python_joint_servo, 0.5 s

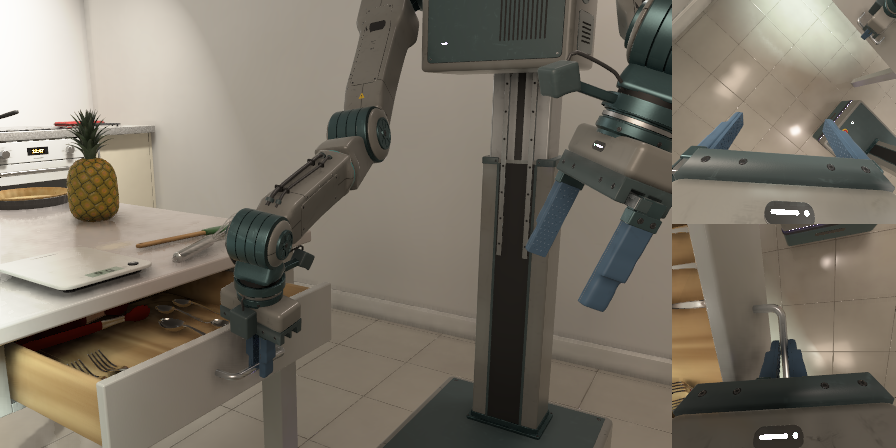R joints 40 -11 35 -17 -86 11, 649 -144 670, -17 -18 -97, -1 98 -18, 10. L joints 39 12 72 31 -104 131, 709 282 901, 13 -35 -93, -80 -59 11, 110. Torso joints 783. Camera 1242 394 1047, -81 -55 -21, -56 83 -1
right.servo_j([0.691, -0.187, 0.611, -0.301, -1.508, 0.188])
right.gripper.move(0.010)
left.servo_j([0.679, 0.211, 1.261, 0.549, -1.814, 2.278])
left.gripper.move(0.110)
torso.move(0.783)

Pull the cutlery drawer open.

right.servo_j([0.766, -0.272, 0.447, -0.251, -1.426, 0.267])
right.gripper.move(0.000)
left.servo_j([0.679, 0.211, 1.264, 0.550, -1.815, 2.279])
